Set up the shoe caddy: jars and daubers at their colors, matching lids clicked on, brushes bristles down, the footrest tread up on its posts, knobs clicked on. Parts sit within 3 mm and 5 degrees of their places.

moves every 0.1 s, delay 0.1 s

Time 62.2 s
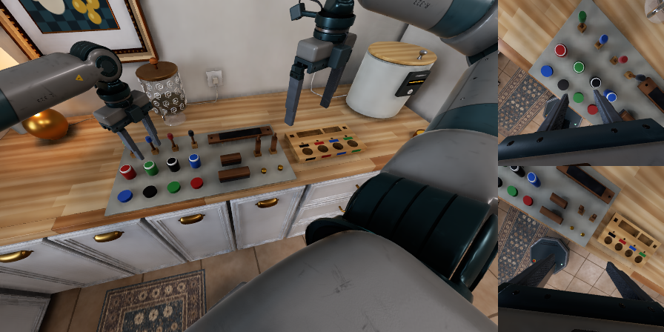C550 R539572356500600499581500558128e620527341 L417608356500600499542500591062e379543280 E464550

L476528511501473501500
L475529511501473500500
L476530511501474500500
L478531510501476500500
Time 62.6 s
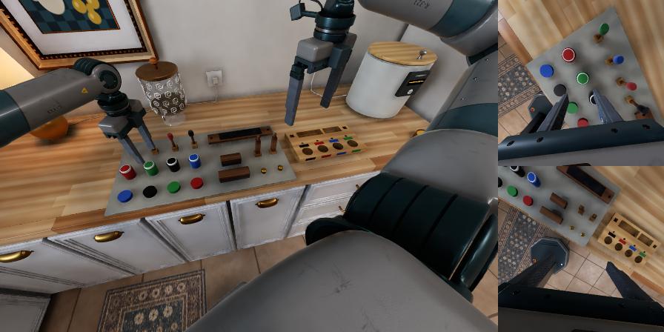C550 R539572356500600499581500558128e620527341 L408619360500600500510500600062e379550280 E464550

L482530508501481500500
L487528505501486500500
L491521502500491500500
L495513501
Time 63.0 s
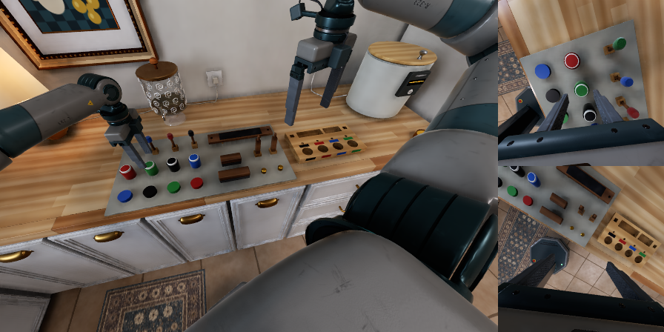C550 R539573356500600499581500558128e620527341 L404627363501600500493500600062e379554281 E464550

hold
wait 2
L500499498
hold
hold
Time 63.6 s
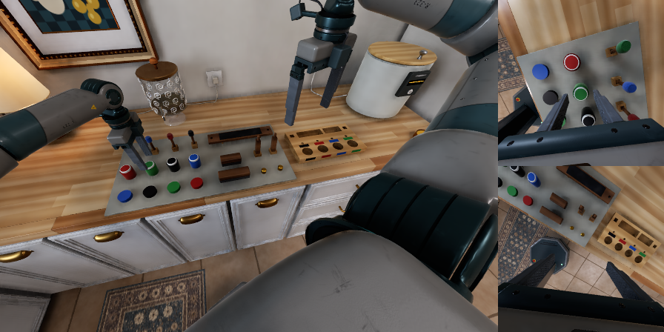C550 R539572356500600499581500558128e620527341 L403630363500600500490500599062e380556281 E464550

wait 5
L500498497
hold
L500498497
hold
hold
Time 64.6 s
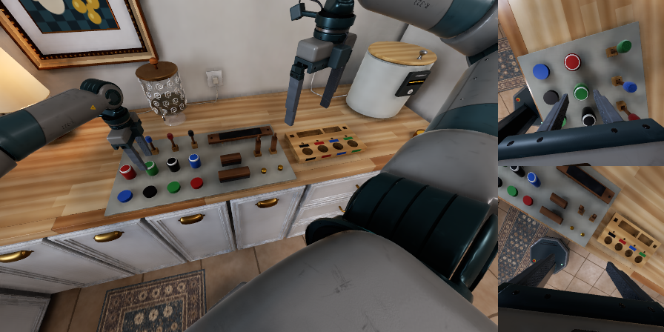C550 R539572356500600499581500558128e620527341 L403630363500600500490500599062e380556281 E464550

L500504498
L500509498501501501500
L500517498
L500522499
L500521499
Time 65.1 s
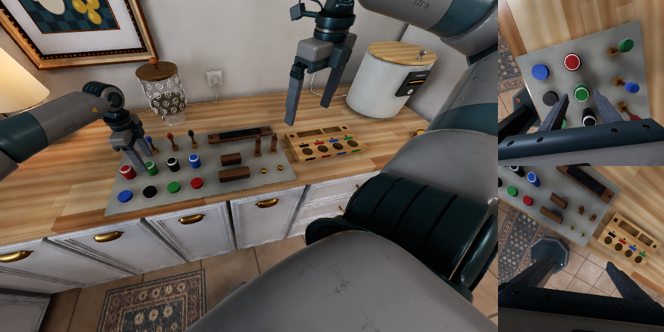C550 R539572356500600499581500558128e620527341 L403633363499600500490500600062e380558281 E464550

L500517499
L499510498
hold
L500501498
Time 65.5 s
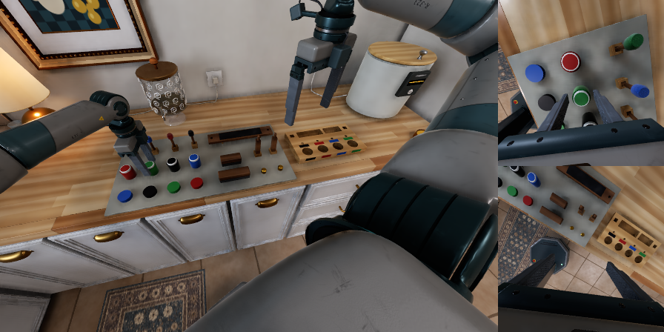C550 R539573356500600499581500558128e620527341 L403638363499600500491500600062e380561281 E464550

hold
hold
L500499499500500500460
L500499498500500500460
L500499498500500500460
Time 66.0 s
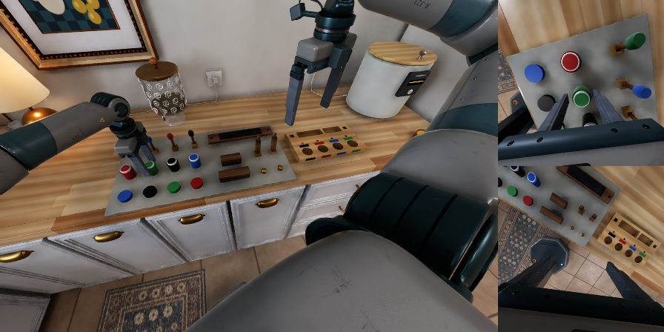C550 R539572356500600499581500558128e620527341 L403639363499600501491499600043e380561281 E464550

L500499498500500500490
L500495498500500500490
L500489498500500500490
L500477499
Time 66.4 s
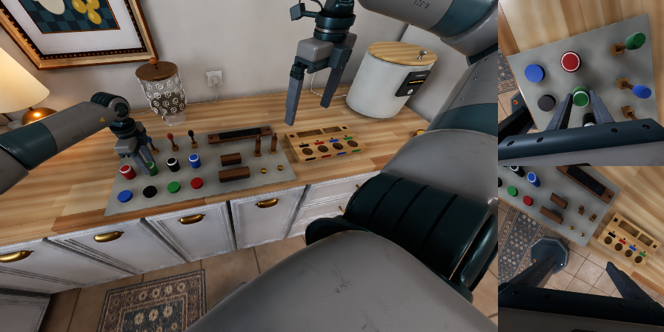C550 R539573356500600499581500558128e620527341 L403638363499600500491500600043e380561281 E464550

L500464499
L499450499
L500440498
L500437497
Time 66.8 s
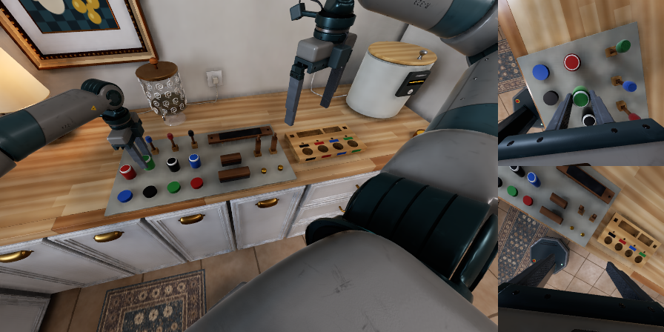C550 R539572356500600499581500558128e620527341 L403627363499600501491499600043e379556281 E464550

L502441495
L504453493
L506468490
L506482490
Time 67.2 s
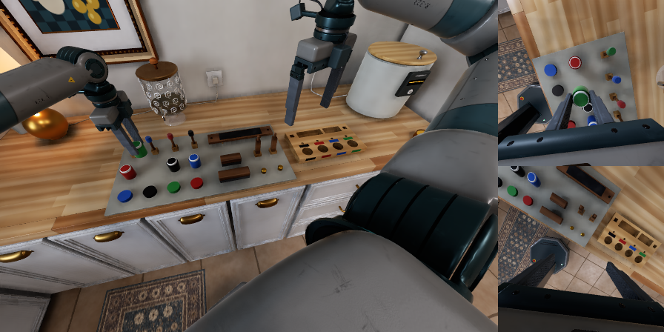C550 R539572356500600499581500558128e620527341 L404610362499600501491499600043e379546280 E464550

L504491492
hold
hold
hold
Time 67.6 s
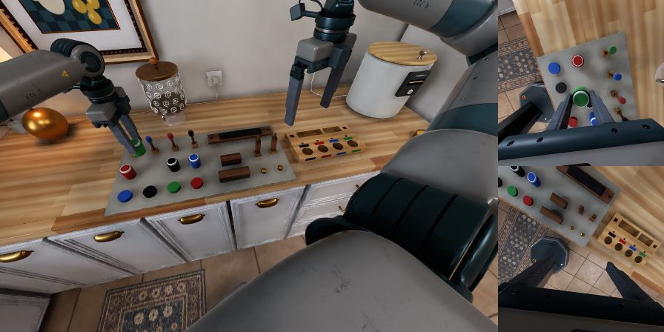C550 R539572356500600499581500558128e620527341 L405607360499600500491500600043e378543279 E464550

hold
B501495495
B502487486
B503477476
B504468466
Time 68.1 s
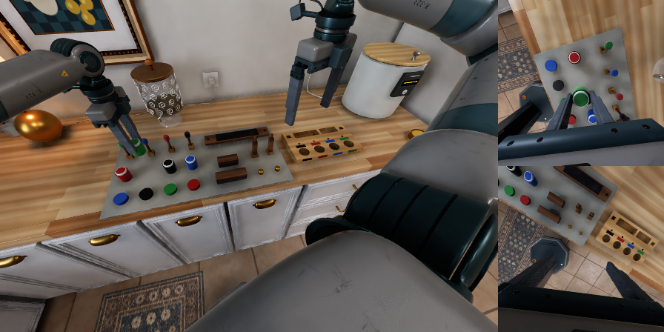C550 R540572356501600500581500558128e620527342 L406607361500600501491499600043e378543278 E464550

B505458457
B506451449
B506445443
B506440437
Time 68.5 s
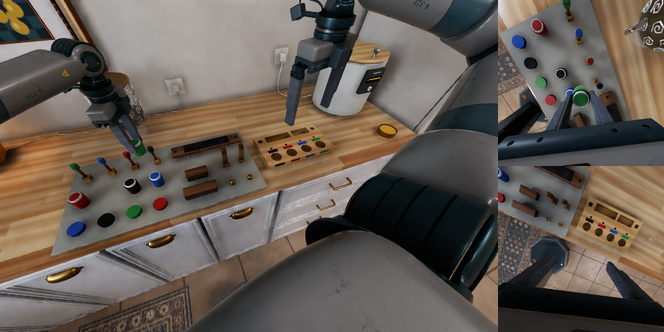C550 R540573356500600499582500558128e616527341 L406607360500600500491500600043e375543274 E464550

B507436433
B507434430
B506433430
B506433431
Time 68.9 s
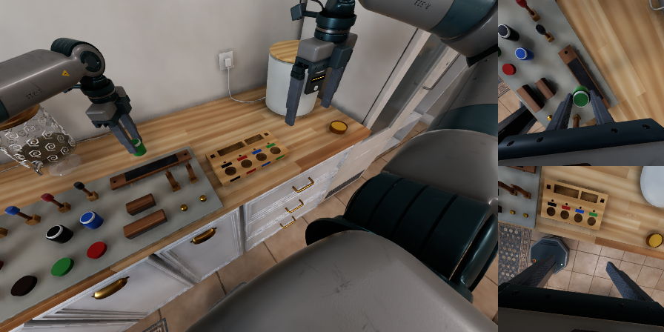C550 R540573356500600499582500558128e615527341 L406607360499600500491500600043e374543273 E464550

B507436433
B506441437
B506446443
B505452450
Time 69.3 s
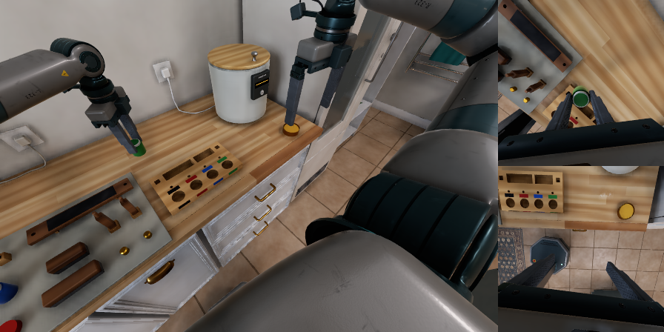C551 R539573355500600499582501558128e615527340 L405607360499600500491500600043e374543273 E464550

L498498496501500499500 B505460458
L499499497 B504469467
R498498497 B503478477
B502488487
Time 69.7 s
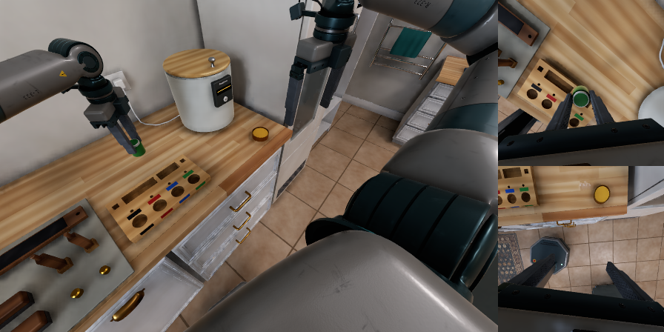C551 R539573355500600499581501558128e618527340 L404607359499600500491500600043e376543277 E464550

hold
hold
hold
hold
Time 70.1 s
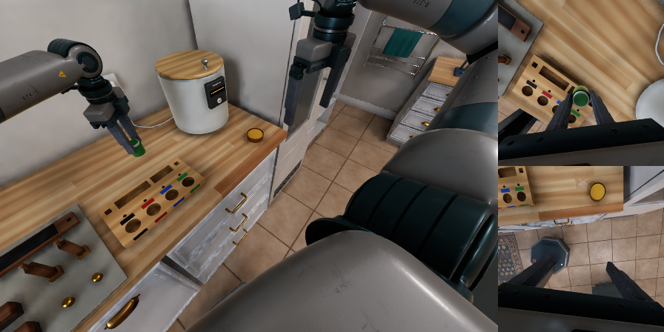C550 R539572355500600500581500558128e620526341 L405607360500600501491499600043e377543278 E464550

hold
L502499500
hold
hold
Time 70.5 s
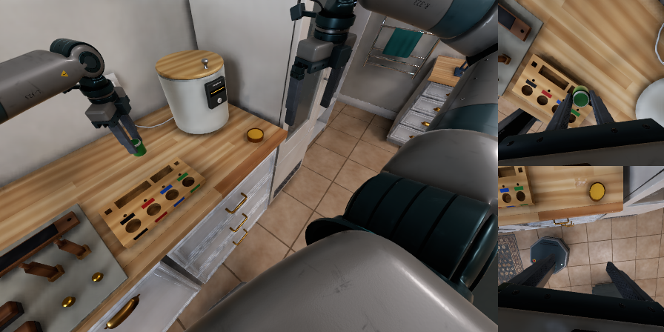C550 R539573356500600499581500558128e620527340 L405607360500600500491500600043e377543278 E464550

hold
hold
hold
hold
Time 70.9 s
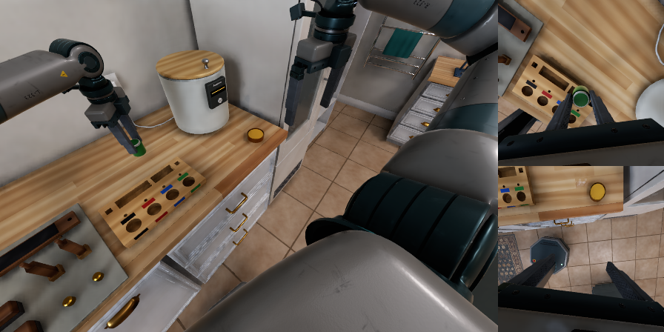C550 R539572356500600499581500558128e620527341 L405607360500600501491499600043e378543279 E464550

E507500
E528500
E559500
E593500
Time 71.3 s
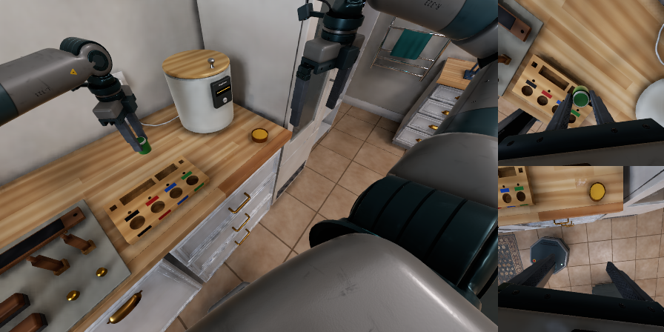C550 R546572353500600499584500554128e625527334 L412607365500600501496499600043e380543285 E467550

E622500
E643500
E651500
E646500
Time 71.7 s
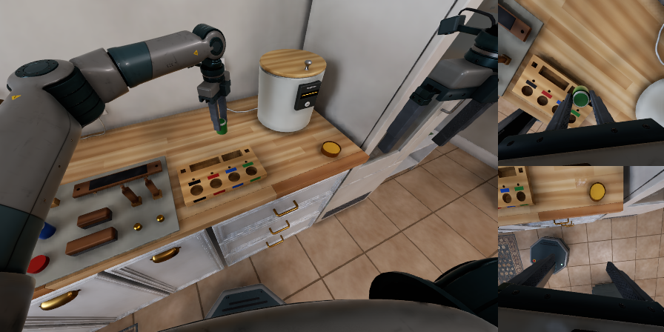C550 R599572316500600499600500507128e660527262 L486607390500600501544499590043e420543335 E495550

E629500
E601500
E565500
hold
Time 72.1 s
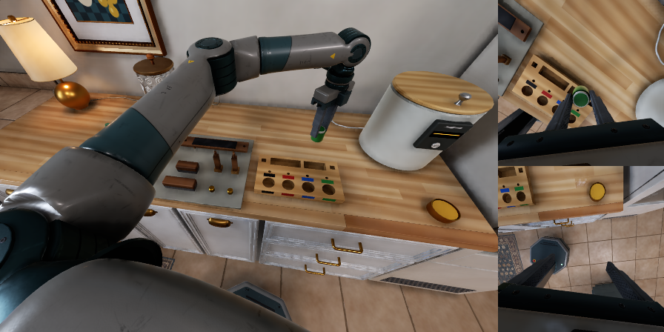C550 R629572255500600500590500456128e654527177 L568607375500600500583499556043e483543360 E526550

hold
hold
hold
hold
hold
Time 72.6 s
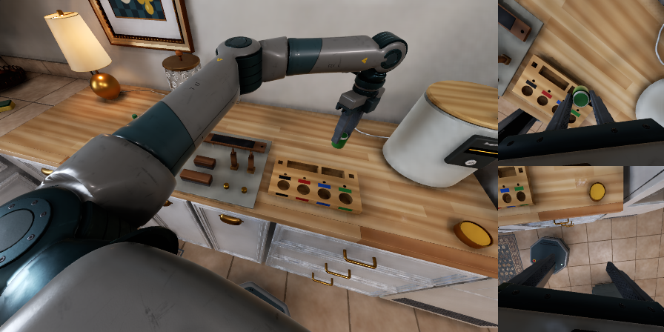C550 R630573245500600500586500449128e649527165 L579607369501600500587499549043e493543361 E530550

L499501493
L499505485
L501510472
L502515461
L503520449
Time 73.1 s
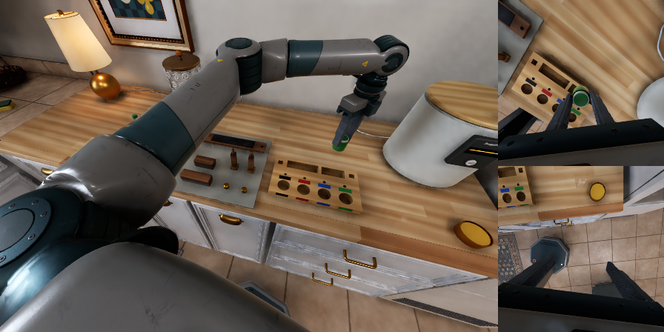C550 R630573245500600500586500449128e649527165 L579608366501600501587499549043e493544361 E530550

L504523440
L504526435
L504527434
L503529440
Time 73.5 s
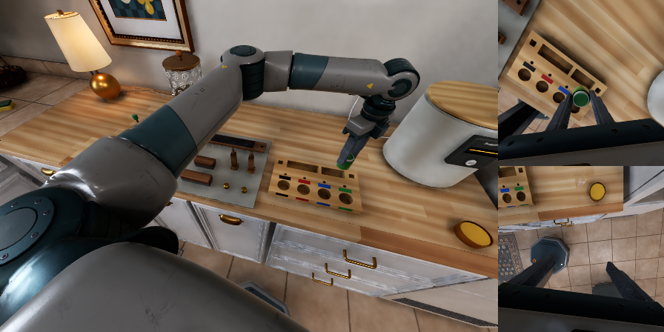C550 R630573245500600500586500449128e649527165 L581616349501600501587499549043e496548360 E530550

L503529448499500500500
L502527462
L500524476
L500515488
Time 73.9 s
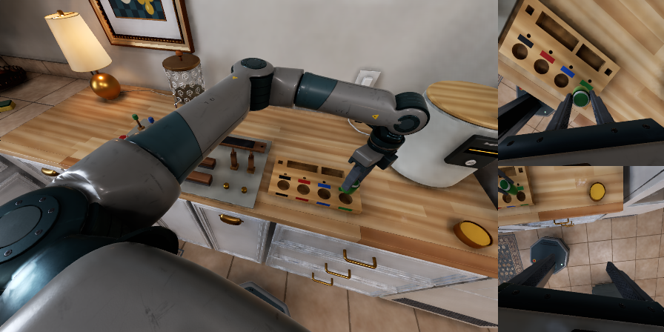C550 R630573245499600500586500449128e649527166 L582625331500600501587500549043e501554358 E530550

L499508495
hold
hold
hold
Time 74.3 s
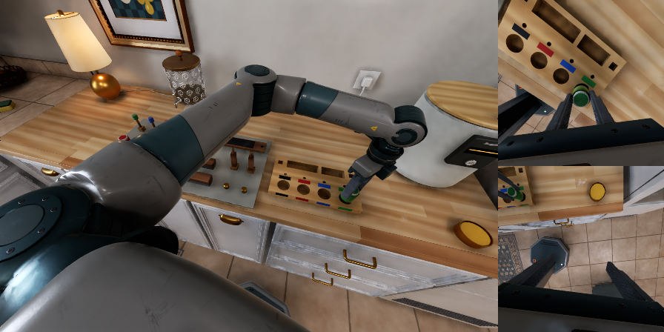C550 R630573245500600500586500449128e649527166 L583629328500600500587500549043e502556357 E530550

hold
hold
L498499500
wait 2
L499505500
L499510501
L499516501
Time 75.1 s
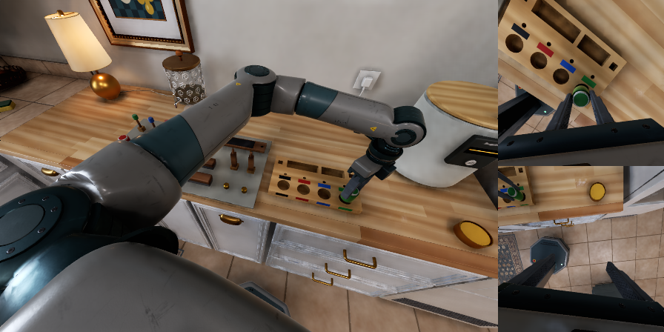C550 R630573245500600500586500449128e649527166 L583631329500600500587500549043e502557357 E530550

L499518501
L499518500
L499516500
L499510500
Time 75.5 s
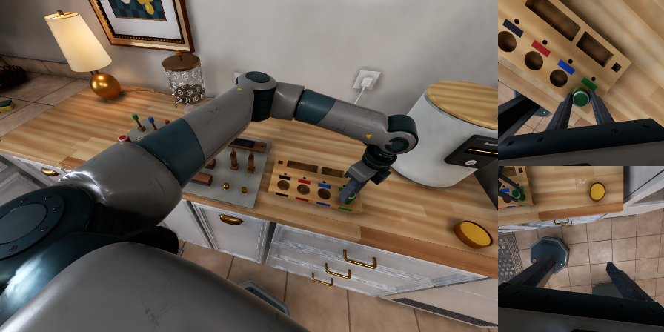C550 R630573245500600500586500449128e649527165 L583636329500600500587500549043e502560357 E530550

hold
hold
hold
hold
L498501499500500500519
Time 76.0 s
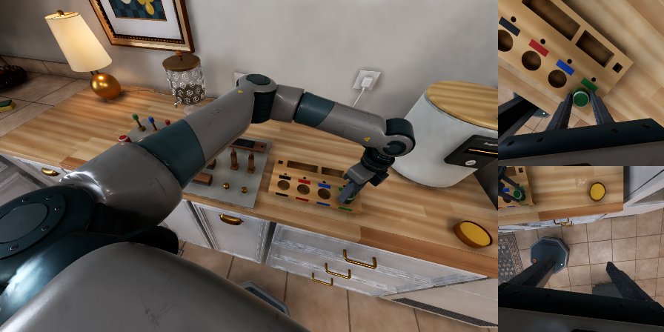C550 R630573245500600500586500449128e649527166 L583638329500600500587500549043e502561357 E530550

hold
hold
hold
L498495499
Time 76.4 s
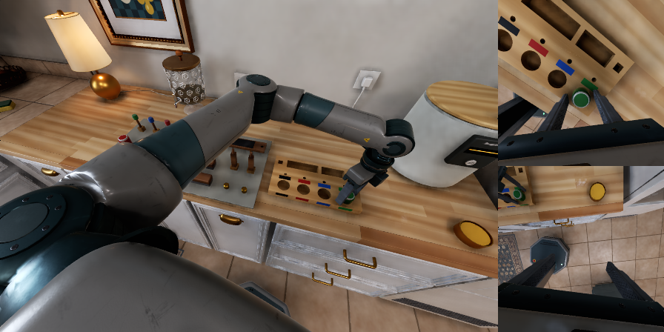C550 R630573245499600500586500449128e649527165 L583638329500600500587500549062e502561356 E530550

L498488500
L497479501
L493471502
L482468506
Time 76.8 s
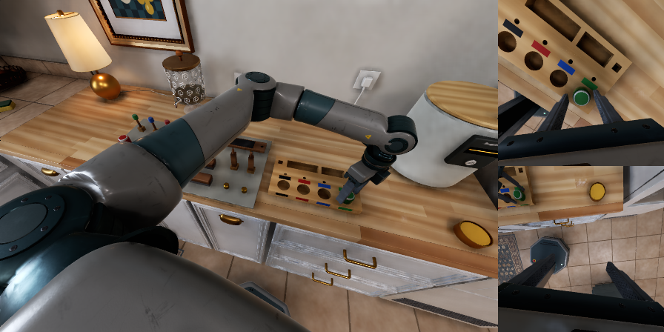C550 R630573245500600500586500449128e649527166 L582635329500600500587500549062e502560357 E530550

L466469511
L450474516
L439479521
L433483523
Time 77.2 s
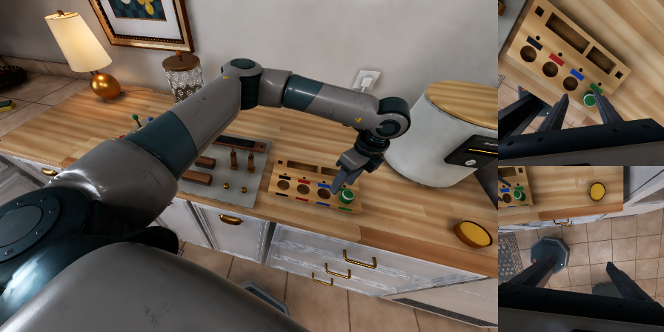C550 R630573245499600500586500449128e649527166 L572625333501600501587499549062e494554361 E530550

L430486524
L429487524
L429488524
L429488523e429491510
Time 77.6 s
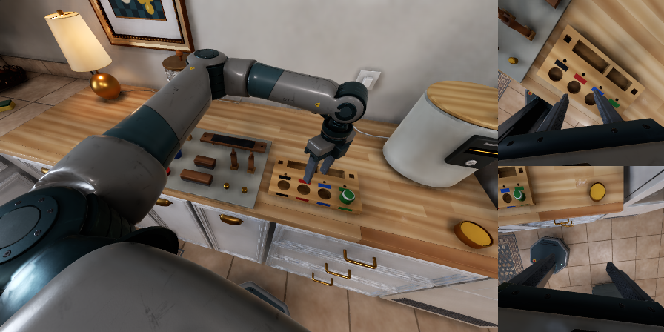C550 R630573245499600500586500449128e650527165 L551621341501600501587499549062e473551368 E530550

L429488524
L428488524
L428489524
L428490524
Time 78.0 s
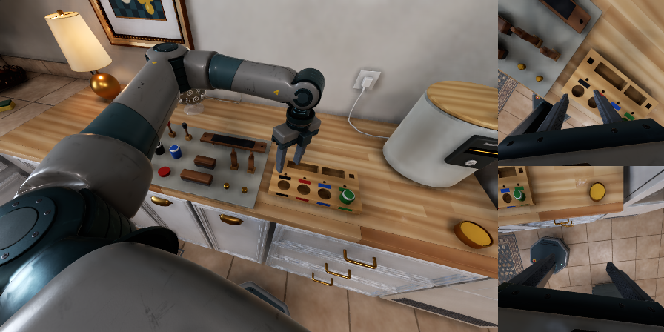C550 R630573245499600500586500449128e650527165 L529617348501600501587499549062e450549371 E530550

L429492524
L429493524e426496485
L428495524
L428496524
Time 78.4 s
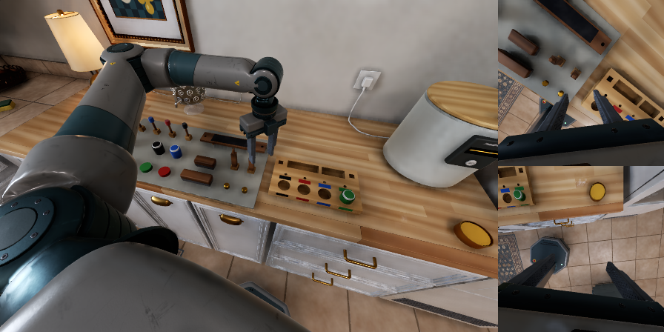C550 R630572245499600500586500449128e650527165 L507615356501600500587499549062e425548368 E530550

L428498523
L429499524
L429502524
L429504524
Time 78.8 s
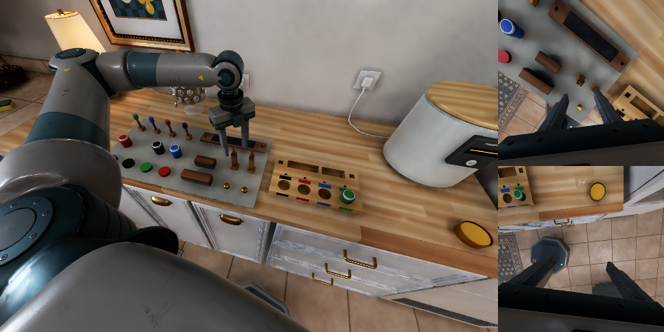C550 R630572245499600500586500449128e650527165 L485614364501600500587499549062e402548360 E530550

L429506524
L429507524e449502461
L429508524
L429510523
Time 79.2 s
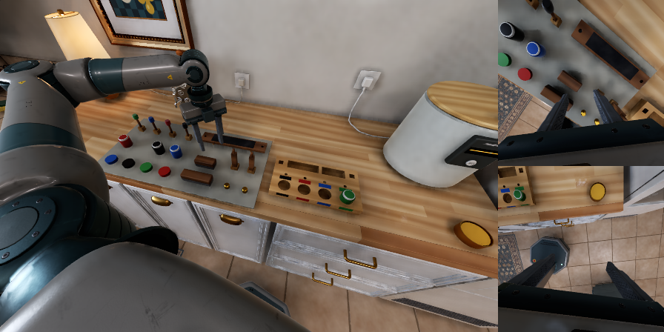C550 R631572245500600500586500449128e650527165 L460617373501600500587499549062e379550345 E530550

L429512523
L430513523
L431514523
L436516522
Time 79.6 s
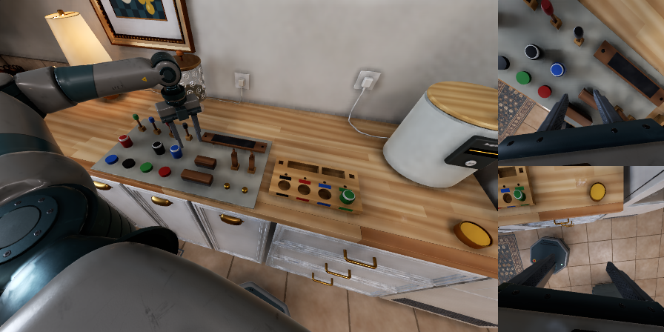C550 R631573245500600500586500449128e650527165 L441621380501600500587499549062e370552336 E530550

L443518519
L456520514
L471519509
L484515504
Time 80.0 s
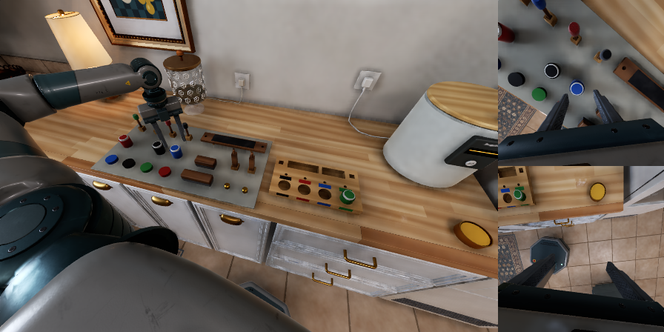C550 R631573245500600500586500449128e651527166 L424627387501600500587499549062e363552328 E530550

hold
L498503499
hold
L500500499500500500500
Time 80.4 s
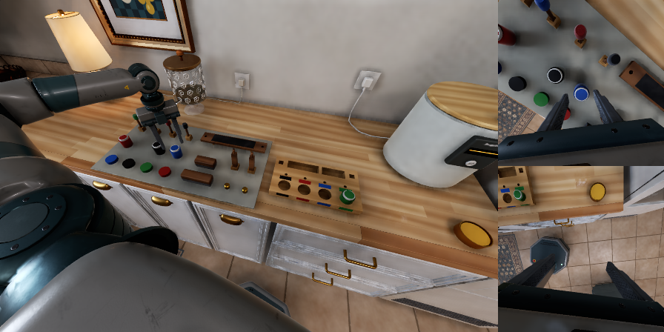C550 R631573245500600500586500449128e650527166 L421630387500600500587500549062e362553326 E530550

hold
hold
L500499499
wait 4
L501499499
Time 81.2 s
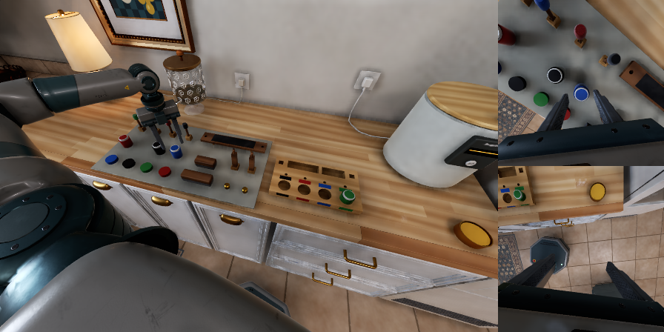C550 R631573245500600500586500449128e650527166 L421630387500600500587500549062e362553326 E530550

L502499499
hold
hold
hold
hold
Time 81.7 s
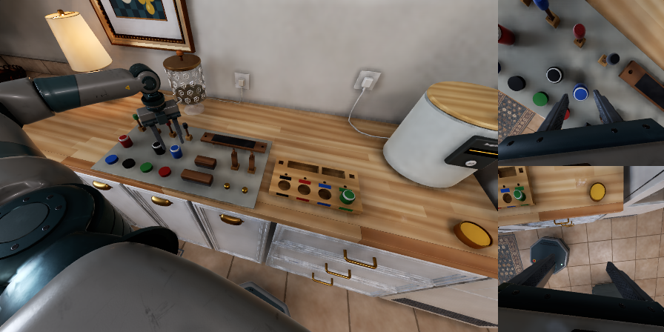C550 R631573245500600500586500449128e650527166 L422630387500600500587500549062e362553327 E530550

L500504498
L500510498
L500518498
L499522498
L499521499
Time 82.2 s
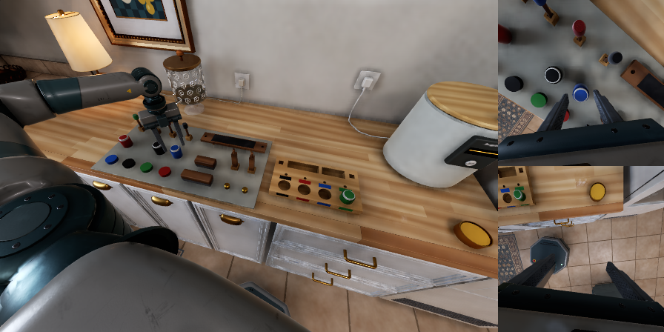C550 R631573245500600500586500449128e650527166 L422633387500600500587500549062e363553327 E530550

L499517499
L500509499500500500500
L500504499
hold
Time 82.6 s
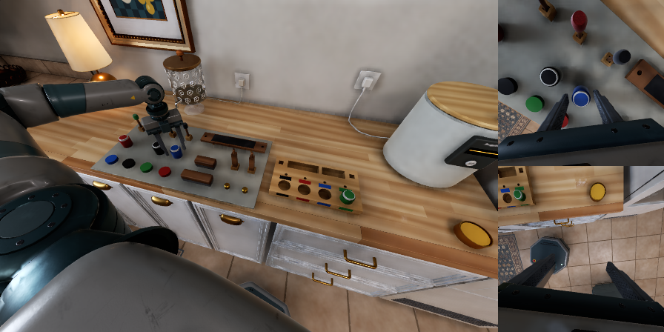C550 R631573245500600500586500449128e650527166 L422639387500600500587500549062e363554328 E530550

hold
hold
L500499499500500500460
L500499499500500500460
L500499499500500500460
